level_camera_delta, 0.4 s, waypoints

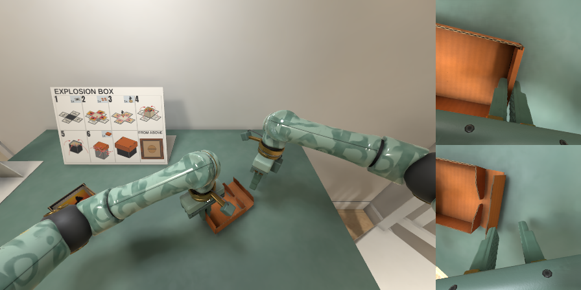R 122 460 339, -19 97 -12, 49 20 85, 30. L -39 500 251, 0 100 -1, -81 0 -58, 6. Base. Camera 1326, 0 66 75, 100 0 0

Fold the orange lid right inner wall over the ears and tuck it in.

R501512493470546515500 L500501500500500500495 B500500500
